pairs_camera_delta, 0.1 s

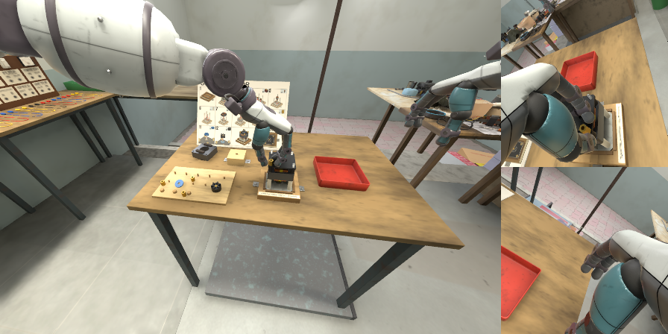R 489 -104 460, 0 80 61, 13 -60 79, 90, tips 22 3 153, 34 113 155, 9 113 154. L 58 -22 482, 0 79 61, -96 17 -23, 15, tips 22 -40 153, 34 -76 155, 9 -75 154. Base. Head 4 38. Camera 419, 0 -79 -61

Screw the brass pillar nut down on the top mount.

R: position x=+0 y=+0 z=+0 rotation rx=+0.0 ry=+0.0 rz=+0.0 grip=+1 thumb thumb_x=+0 thumb_y=+0 thumb_z=+0 index index_x=+0 index_y=+0 index_z=+0 middle middle_x=+0 middle_y=+0 middle_z=+0 | L: position x=+0 y=+0 z=+0 rotation rx=+0.5 ry=-10.7 rz=-8.3 grip=+1 thumb thumb_x=+0 thumb_y=+0 thumb_z=+0 middle middle_x=+0 middle_y=-1 middle_z=+0 | base forward=+0 left=+0 turn_left=+0.0
